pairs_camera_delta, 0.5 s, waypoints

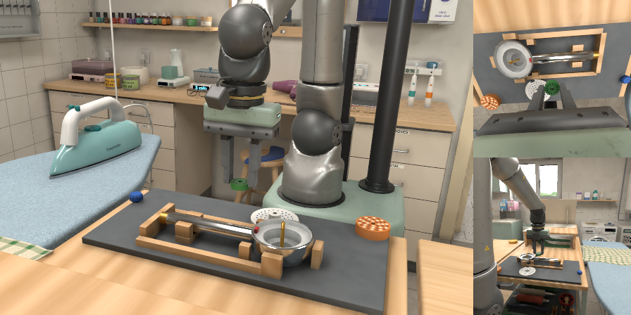R 6 31 682, -2 94 33, -94 -13 31, 30. Camera 1240, 2 -94 -33

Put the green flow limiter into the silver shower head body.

position x=+62 y=+37 z=-71 rotation rx=-0.3 ry=-0.1 rz=-0.1 grip=-4
